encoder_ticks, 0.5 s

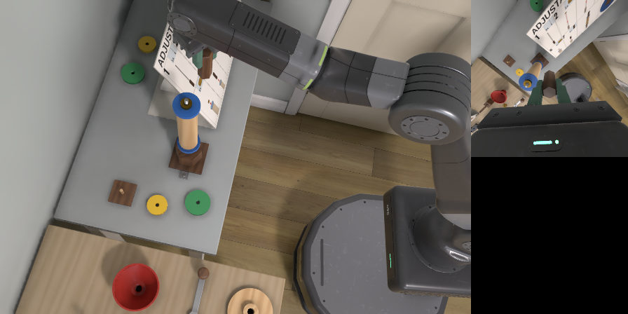R joints 17 48 33 0 99 -150, 666 -254 384, 1 -1 -100, -73 -69 0, 25. Torso joints 413. Camera 634 228 1132, -5 -35 -94, -99 -7 8
2240,2592,2420,2044,3172,337,25,413

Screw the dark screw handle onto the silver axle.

2195,2599,2375,2049,3210,270,0,413
